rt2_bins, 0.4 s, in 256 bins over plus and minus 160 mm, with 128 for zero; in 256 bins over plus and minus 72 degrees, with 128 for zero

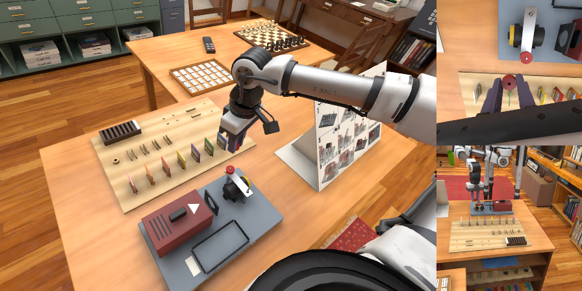R 634 -140 146, 1 0 -100, -55 83 -1, 24. Base. Camera 289 61 578, 61 -27 -75, -31 -95 9

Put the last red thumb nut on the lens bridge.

0 69 128 129 128 127 156 218 128 128 128
